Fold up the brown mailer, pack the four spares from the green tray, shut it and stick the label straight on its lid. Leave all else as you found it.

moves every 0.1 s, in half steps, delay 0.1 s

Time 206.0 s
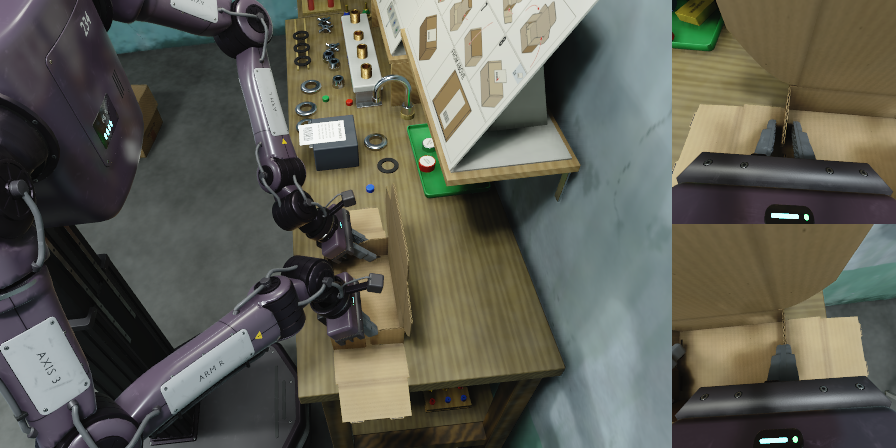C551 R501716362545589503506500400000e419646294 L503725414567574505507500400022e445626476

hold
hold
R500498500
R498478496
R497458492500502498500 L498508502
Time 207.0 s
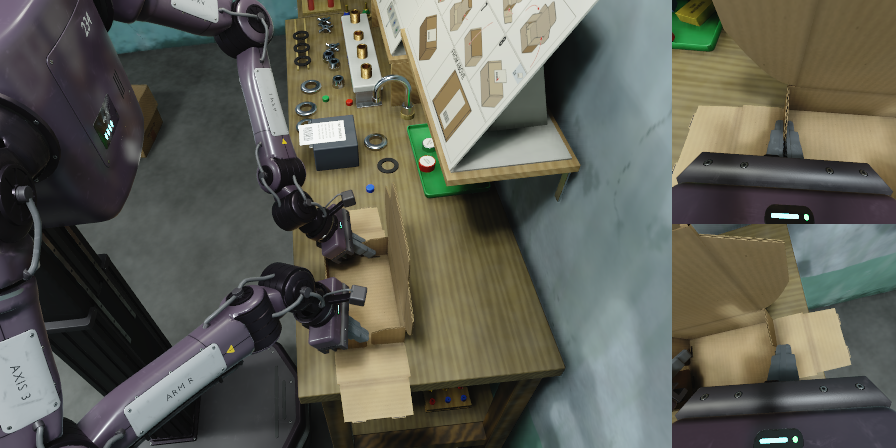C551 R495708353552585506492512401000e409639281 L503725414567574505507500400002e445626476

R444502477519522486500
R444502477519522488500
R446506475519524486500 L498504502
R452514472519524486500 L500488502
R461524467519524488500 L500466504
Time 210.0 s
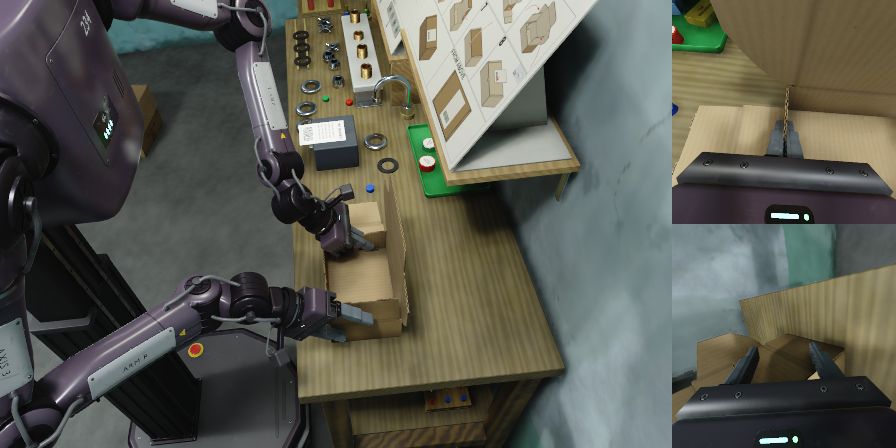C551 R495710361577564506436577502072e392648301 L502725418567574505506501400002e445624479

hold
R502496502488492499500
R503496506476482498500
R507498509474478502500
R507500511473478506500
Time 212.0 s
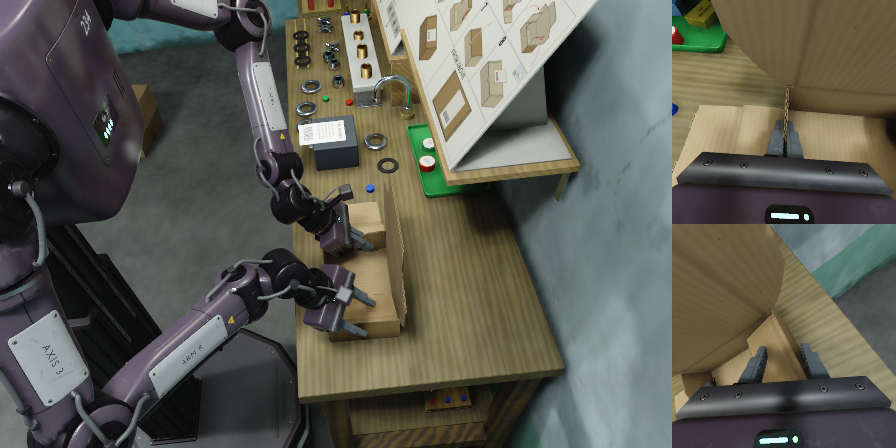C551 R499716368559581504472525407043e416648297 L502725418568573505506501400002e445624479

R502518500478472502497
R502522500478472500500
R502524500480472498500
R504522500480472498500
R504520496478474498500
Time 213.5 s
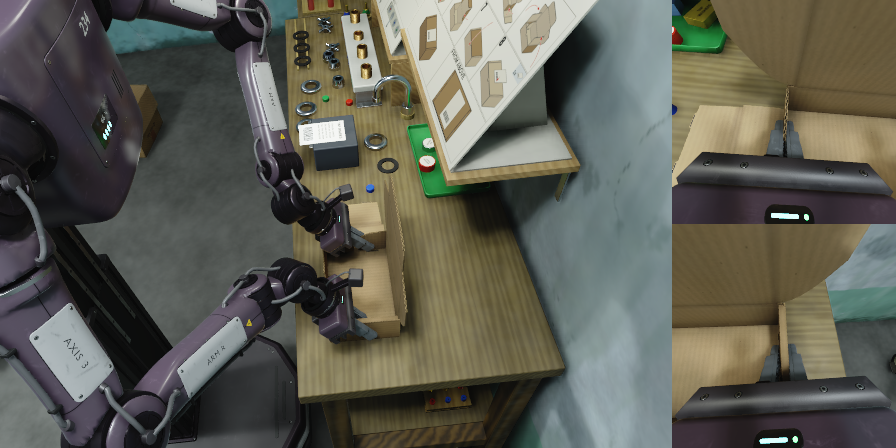C551 R501723366559580498508492401010e426646296 L502725418568573504506501400002e445624479

R498508498502504500500e502500500
R498508496512504501500
R500506496506502503500
hold
R500506496500500502500
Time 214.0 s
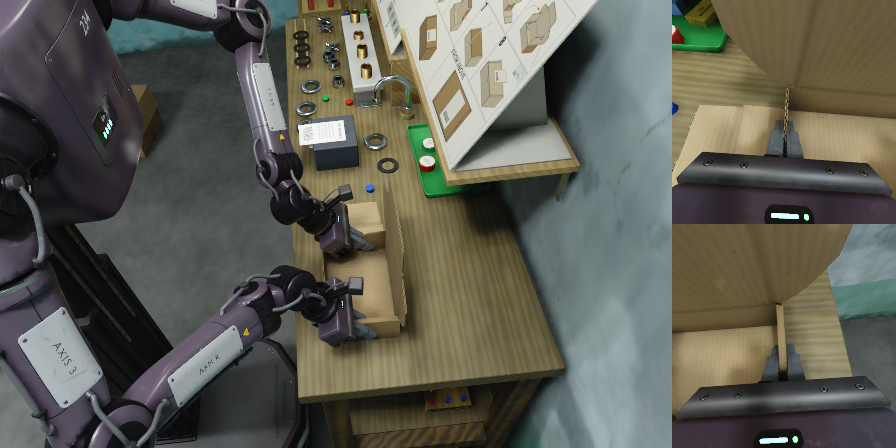C551 R501723366559581504507500400008e424645294 L502725418568573505507501400002e445624479

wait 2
R498506498
R498508498
R498516498
R498524498
R498534496
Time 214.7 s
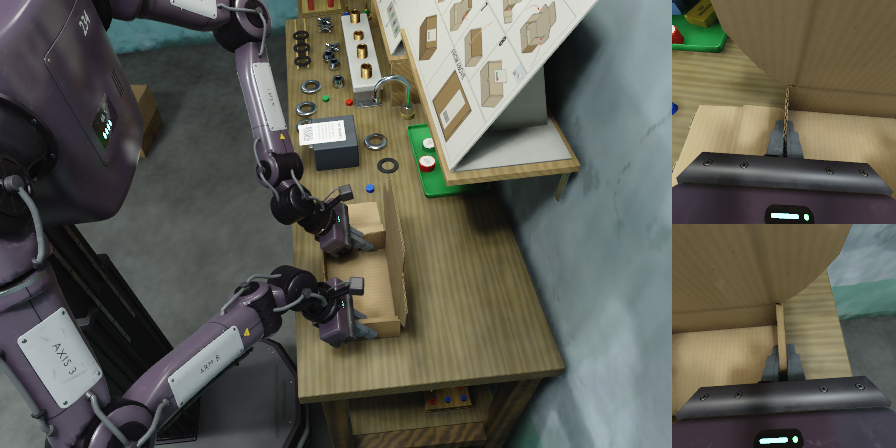C551 R501723366559581504507500400008e424645294 L502725418568574505507501400002e445624478

R498544496
R496544496
hold
L502504500
R504502498500500500500 L502502498500500500500
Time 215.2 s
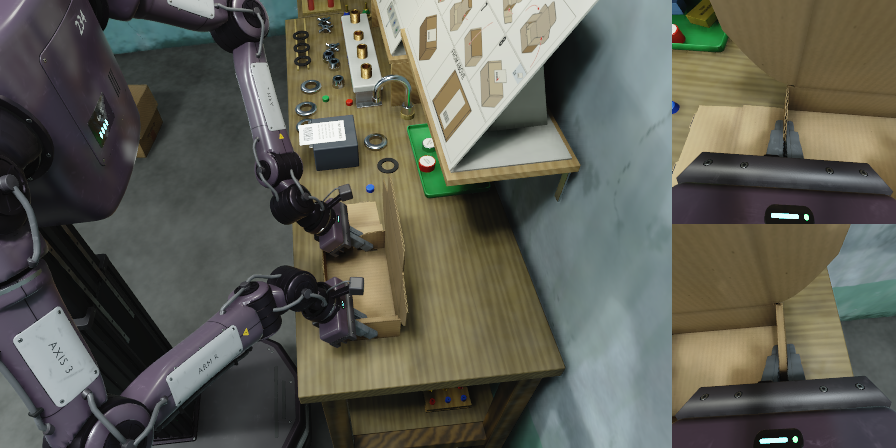C551 R501723366560580504507500400008e424645295 L502725418567574506507501400002e445625478

hold
R504502500
hold
hold
R498502502500500500510
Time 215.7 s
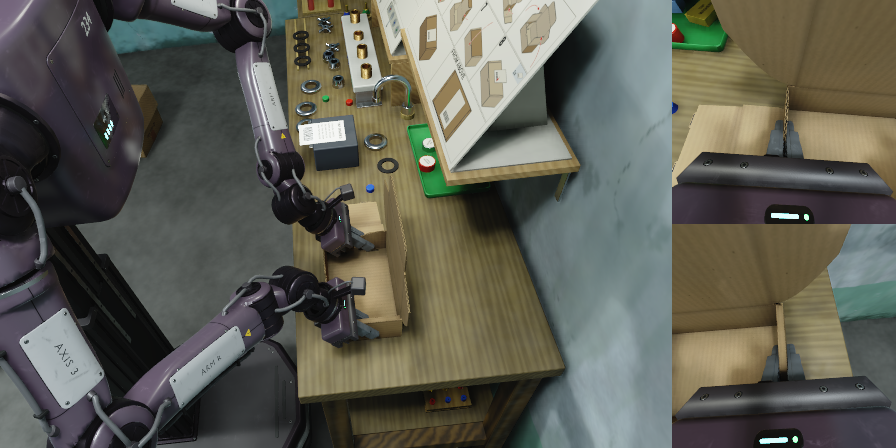C551 R502723366560580504507500400008e424645294 L502725418567574505507501400002e445625479

R498502502500500500504
hold
hold
R498502500500502500497
R496506498502502502500 L500500502
R494516497502502502500
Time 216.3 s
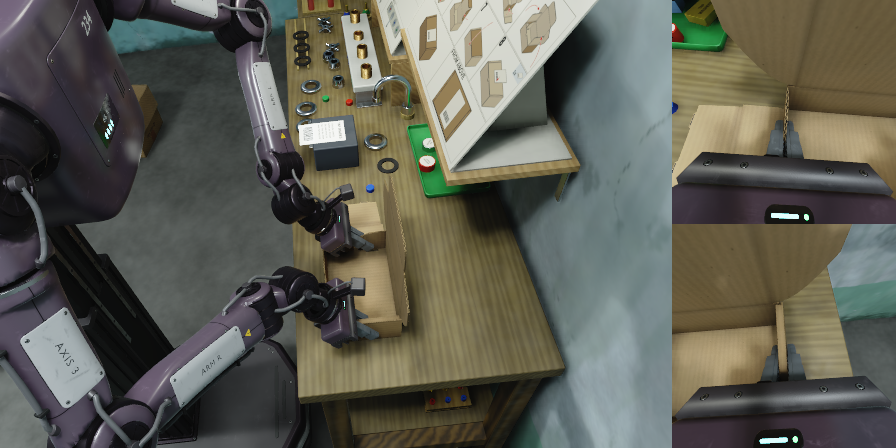C551 R502724366559580504507500400009e423646294 L502725418567574505507501400002e445624479

R492520497500502502500
R492520497
R494522497
R494526497
R494528497
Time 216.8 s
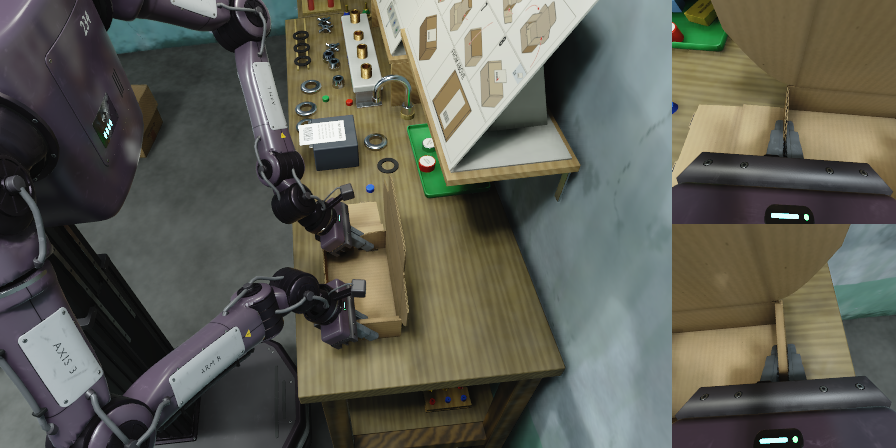C551 R502725366559581504507501400010e423646295 L502725418567574505507500400002e445624479

R494528496
R494526496
hold
hold
hold
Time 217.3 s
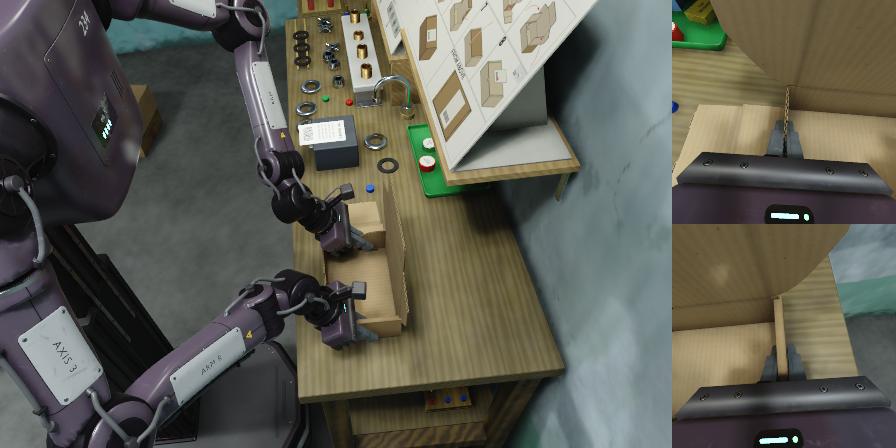C551 R501727366558581504507501400010e423646296 L502725418566575505507501400002e444625479

R496524496500502498504 L502500498502500498520
R496526498500500498500
L502498498
R498522498 L502496498
R498508496
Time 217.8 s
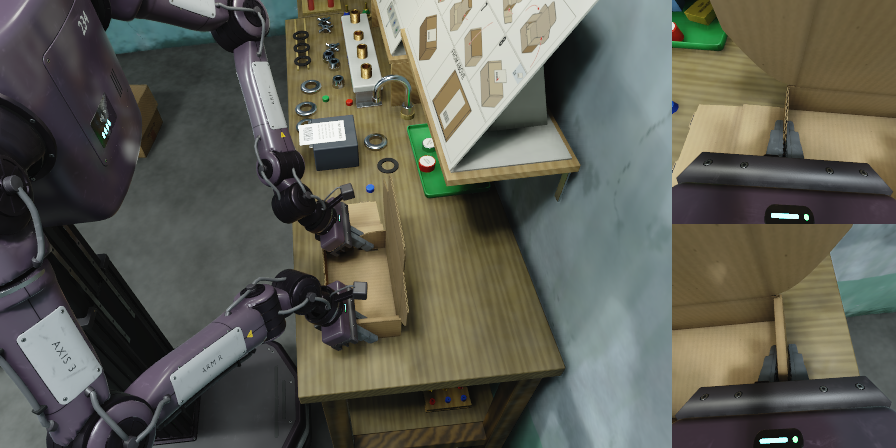C551 R501727366556582504507501400014e423647296 L502725418566574505507501400016e444625479

R498498498499500494494 L498490500
R500494498 L482464498
L464440499
L454434498e499468530
L452438498498498498500
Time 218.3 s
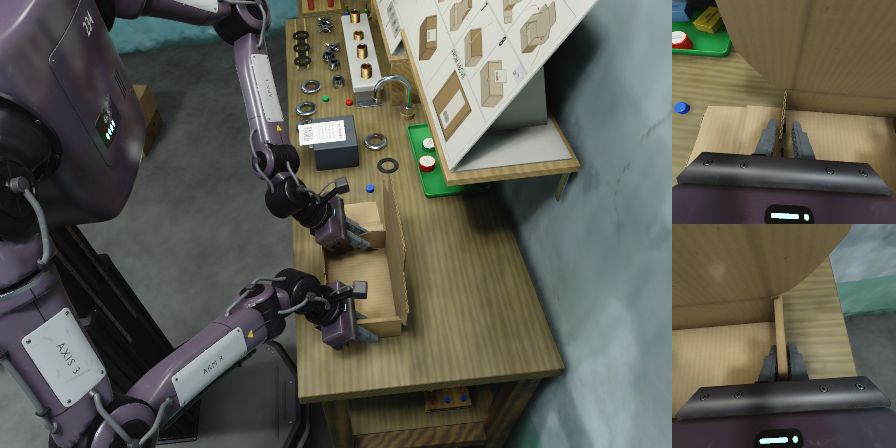C551 R501726366558582504507500400010e423646296 L497716418567574506507501400022e444619485

R498500500 L448446502488490495500
L443458509478480494478
R498500500500500498497 L440484523474476494500
L439508537474474494500e496502500
L440520543473474492500e476526502
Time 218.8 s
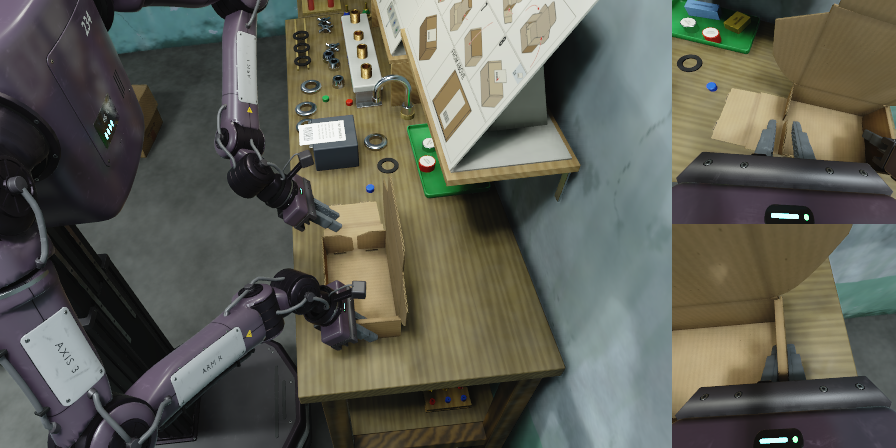C551 R501726366558581504507500400009e423646296 L484706420569573504519487403022e445614489

R498498500 L440524547473476492500e453538512
R498486502 L447526552475476492500e436538521
R500468504 L459528555475474492500e429528528
R499446506 L481534557475474492500e429516530
R499430508 L503540556475476492500e436508527
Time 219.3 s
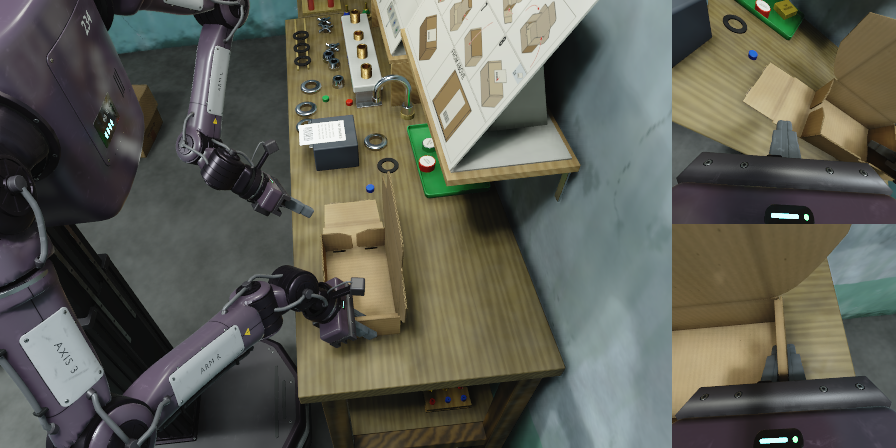C551 R501723366558581504507500400009e423646295 L470713434573569503540462416000e431621493

R499432508 L520540552474476494500e452504518
R499444508 L532534543472476494500
R500468504 L560526529472476496500
L581514517472476498500
R498504500500500500500 L558484505472476500500
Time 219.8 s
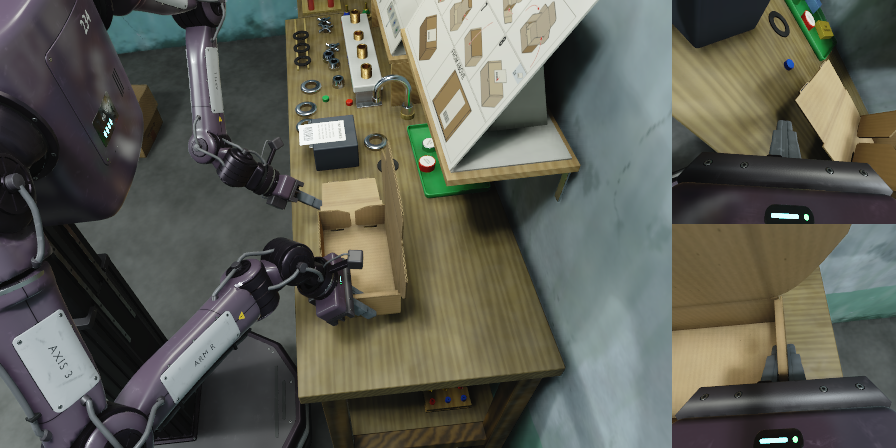C551 R501708369558581504507500400009e424644291 L480723447576565504555439443000e421623497

R498510500498500500500 L519456494472476500500e496478518
R496520500496500500500 L500448480472476498500e497484514
R496528500496498500500 L499458470472476498500
R496538500496498500500e509504513 L501474460472474498500
R496544500e509504515 L502488450472474498500
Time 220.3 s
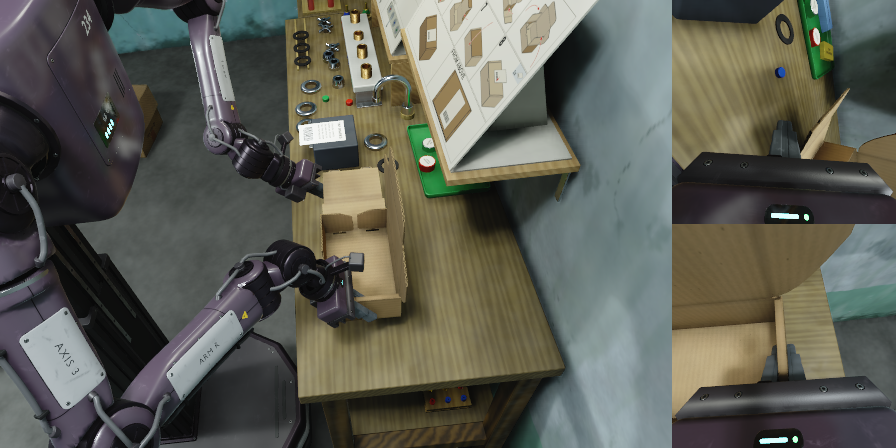C551 R501713369558581502505498400009e425645294 L485714444576565504564427476000e420621499

R498546498e505506514 L505498442472476500500
R498544498 L503506438472476500540
R496542500 L501510440470476497540
R496536500 L501512446472478498540
R496520500 L501504464484486497540e492530473
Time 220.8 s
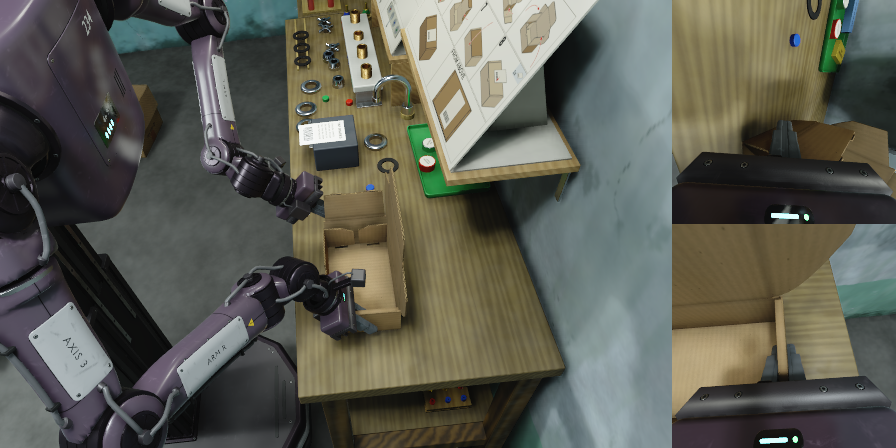C551 R501726369558581501506497400009e425647298 L487715428576565504564424513000e421631490

R496510498 L503494484496496496540e491516487
L508486497500500498540
L512480501500500500540
L512480501504504500540
L512480499508508501540
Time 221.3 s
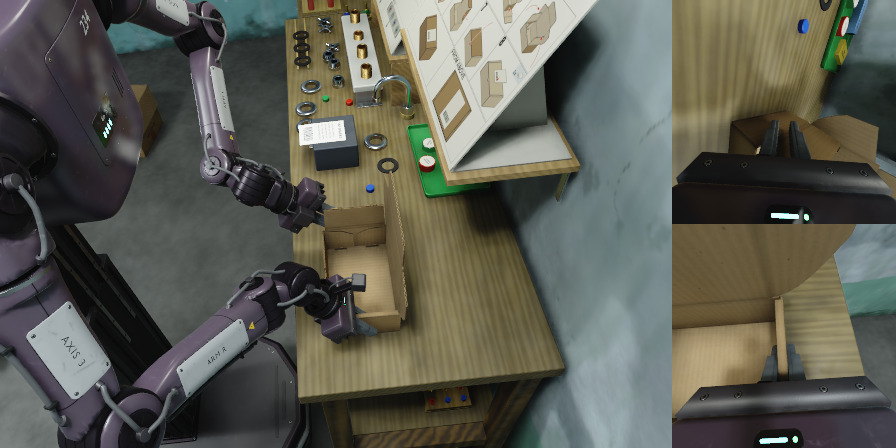C551 R501726369558582503507499400009e425647298 L489712425577564504562424518029e421632490

L508486499506506501536
hold
hold
hold
L499498494512510499500
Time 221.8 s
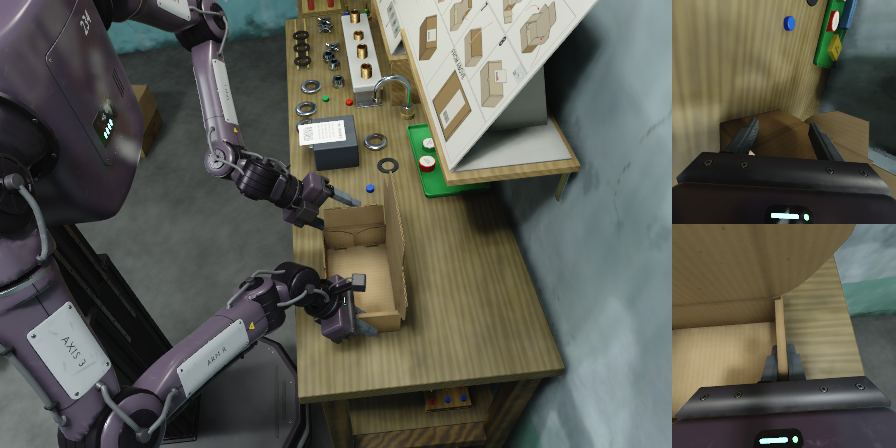C551 R501726369558582503507499400009e425647298 L491710426577564504563424513072e421631491

L503498492524520502500
L507498493528524506500
L509498491527524508500
L509502489525524510500
L507502487525524510497e522486502
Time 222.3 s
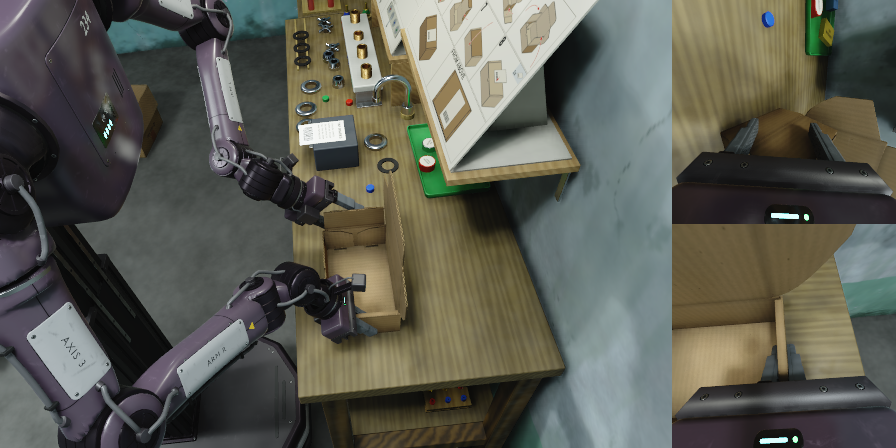C551 R501726369558582503507499400009e425647298 L493710423574567504566427484072e425629491

L505504488525524510500
L505504486523526510493
L505506488523526512500
L503508490525526512497
L503508490523528512500
